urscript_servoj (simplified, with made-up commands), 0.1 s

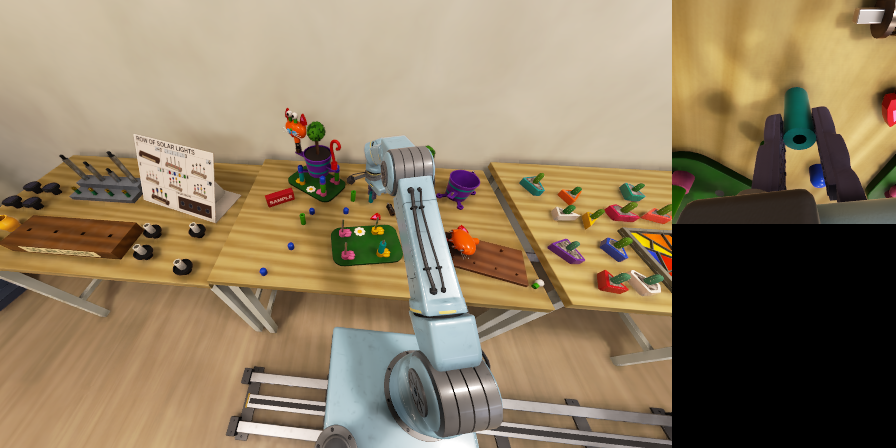R joints -12 61 -6 62 -13 66 48, 719 113 47, 1 0 -100, -86 -50 0, 20. Torso joints 511. Base. Camera 16 192 692, 63 6 -78, 10 -100 0
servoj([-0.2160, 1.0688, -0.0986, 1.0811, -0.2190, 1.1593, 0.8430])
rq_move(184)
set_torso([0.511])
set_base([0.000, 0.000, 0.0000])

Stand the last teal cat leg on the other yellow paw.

servoj([-0.2244, 1.0015, -0.1066, 1.1281, -0.2247, 1.1846, 0.8423])
rq_move(218)
set_base([0.000, 0.000, 0.0001])
